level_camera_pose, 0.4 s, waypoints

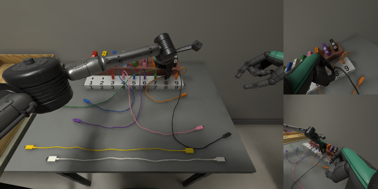R 309 283 298, -58 81 3, -33 -27 91, 13, tips 15 27 124, 15 66 125, 6 44 74, -10 41 66, -21 39 59. L 120 412 476, 19 98 -2, 2 -3 -100, 4, tips 15 -33 124, 15 -60 126, 6 -45 63, -10 -43 56, -22 -41 51. Base. Head 0 44. Camera 518, 0 76 65, 100 0 0
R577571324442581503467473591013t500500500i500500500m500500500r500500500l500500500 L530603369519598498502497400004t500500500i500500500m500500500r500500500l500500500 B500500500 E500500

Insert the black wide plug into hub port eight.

R577571324442581503467474591013i499501500l500500501 L534610380528596500503499400000t503480492i504522491l501500501
